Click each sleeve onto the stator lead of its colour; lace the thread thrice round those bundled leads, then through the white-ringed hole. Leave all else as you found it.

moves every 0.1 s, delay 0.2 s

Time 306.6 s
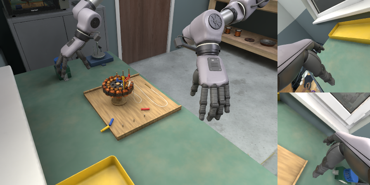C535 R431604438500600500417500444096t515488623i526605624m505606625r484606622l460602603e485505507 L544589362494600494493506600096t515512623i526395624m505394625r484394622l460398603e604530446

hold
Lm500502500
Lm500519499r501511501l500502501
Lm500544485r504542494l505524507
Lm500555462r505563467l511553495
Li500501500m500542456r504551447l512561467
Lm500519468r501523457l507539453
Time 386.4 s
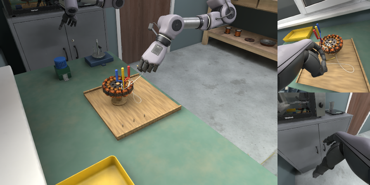C535 R372602588443582506510500599096t515488623i526605624m505606625r484606622l460602603e461566610 L504604439474595519548496587000t515462608i521450610m505455565r488458557l472460553e599561494

L447500518m500501502r500500502
L439500509
L436500499m500501502r500501502l500500501
L441500488
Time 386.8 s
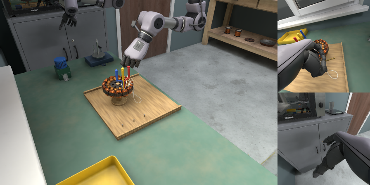C535 R372602588443582506510500599096t515488623i526605624m505606625r484606622l460602603e461566610 L484604448474595519549495587000t515462608i521450610m505456566r488458559l473461553e572572512

L452499482
L471499486t501497499
L490500494
Lm500499499r500499499
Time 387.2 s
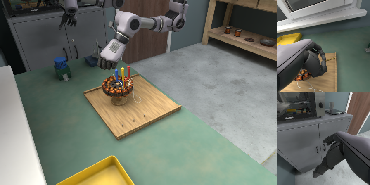C535 R372601588443582506510500599096t515488623i526605624m505606625r484606622l460602603e461566610 L460604442474595520549495587000t515462608i521450610m505457568r488459560l473461554e543572510

hold
Lm500499500r500499500
Lm500500501r500501501
hold
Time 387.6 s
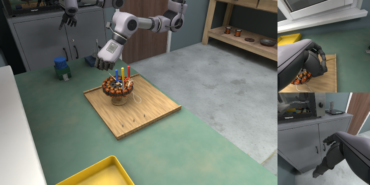C535 R372602588443582506510500599096t515488623i526605624m505606625r484606622l460602603e461566610 L460604442474595520549495587000t515462608i521450610m505456567r488458559l473461554e543572510

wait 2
L484499485
L468499469
L460498453
L464499446499499500500
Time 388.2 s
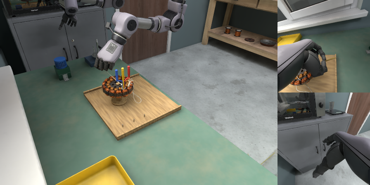C535 R372602589443582506510500599096t515488623i526605624m505606625r484606622l460602603e461566611 L457605439474595520549495587000t515462608i521450610m505456568r489459560l473461554e537570504

L474500440
L484499436m500500499r500499499
L497499434t501496498i500504498
L508499434m500500498r500499498l500500499
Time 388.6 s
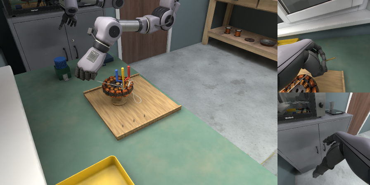C535 R372601588443582506510500599096t515488623i526605624m505606625r484606622l460602603e461566610 L443604416474595519548495587000t515462608i521450610m505456568r489459560l473461554e525559483

L521500438m500500498
L532499442r500500498l500499498
L543500449
L551500457
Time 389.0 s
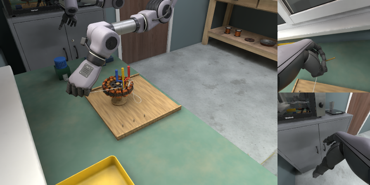C535 R372601588443582506510500599096t515488623i526605624m505606625r484606622l460602603e461566611 L448604390474595519548495587000t515462608i521450610m505456566r488458558l473461553e522546464

L558501467
L563500476m500500499
L566500488t501497499i500503498m500500501r500500501l500501501
L566500498r500500502
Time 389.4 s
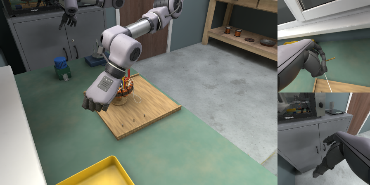C535 R372602588443582506510500599096t515488623i526605624m505606625r484606622l460602603e461566611 L470604374474595519548496588000t515462608i521450610m505456565r488458557l472460552e536545456

L561501509m500500502l500501502
L554501516
L547500522
L542500527
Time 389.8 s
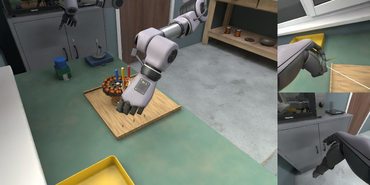C535 R372602588443582506510500599096t515488623i526605624m505606625r484606622l460602603e461566611 L496604374474595518548496588000t515462608i521450610m505456566r488458559l473461554e566551457

L537500532t501496498i500504497m500500499r500500499l500500499
L532501535
L526501538m500500498l500499498
L522500543r500500499
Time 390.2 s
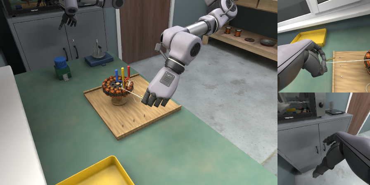C535 R372602588443582506510500599096t515488623i526605624m505606625r484606622l460602603e461566611 L511604384475595518548496588000t515462608i521450610m505456567r488458559l473461554e587548460

L517500551
L511501558
L501501562
L491500565
